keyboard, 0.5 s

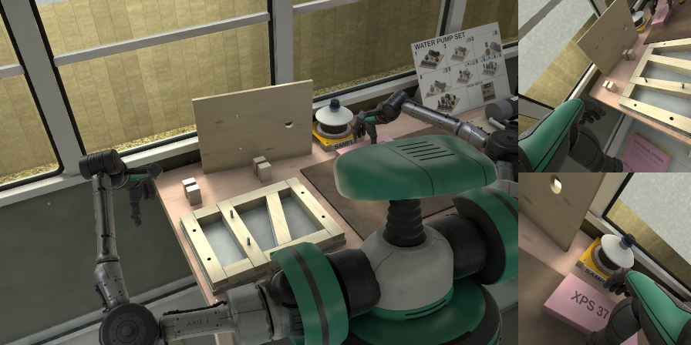R 302 883 1301, -1 100 1, -39 -1 92, 83, tips 15 -2 124, 21 95 125, 4 96 125, -12 96 122, -27 95 107. L -314 727 840, 0 100 -4, -11 -4 -99, 80, tips 15 1 125, 21 -94 125, 4 -94 126, -13 -95 121, -28 -95 107. Base. Camera 950, -3 60 80, 100 6 0

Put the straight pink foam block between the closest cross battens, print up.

R> d1 f19 s1 x12 thumb 0 7 0 index 0 -5 0 middle 0 -5 0 ring 0 -4 0 little 0 -7 3
